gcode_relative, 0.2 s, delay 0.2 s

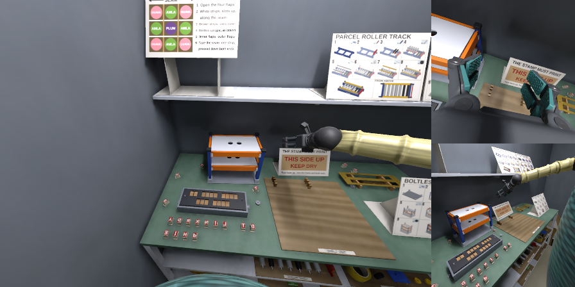R 788 -340 371, 77 7 -63, 8 -100 -1, 90. Base. Camera 136 6 806, 81 8 -58, 10 -100 0

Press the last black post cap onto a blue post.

G91 G1 X-0.7 Y-0.5 Z0.6
